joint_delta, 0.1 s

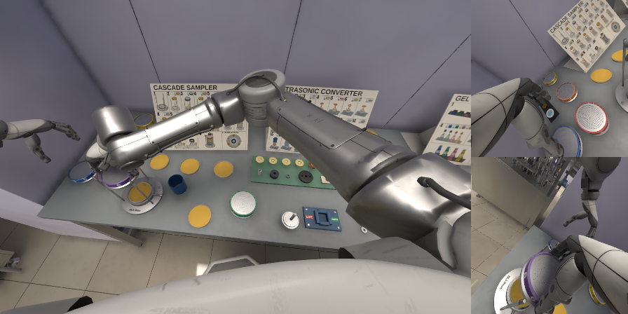R joints 84 4 -85 92 55 -51 44, 481 322 993, 0 0 -100, 31 95 0, 97, tips 9 -6 134, 25 107 136, 7 108 136, -11 103 132. L joints 26 82 -30 96 92 -49 -13, 615 538 995, -1 -1 -100, -89 46 0, 93, tips 10 4 134, 25 -105 136, 7 -106 135, -11 -106 132. Torso joints 794. Base. Camera 128 -7 1483, 58 -10 -81, -16 -99 0

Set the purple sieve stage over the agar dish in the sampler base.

R453484471469454526497485t494529502i497485502m500490501r501496500 L500490488470445524572501t500501499m500500500r500500500 B500500500
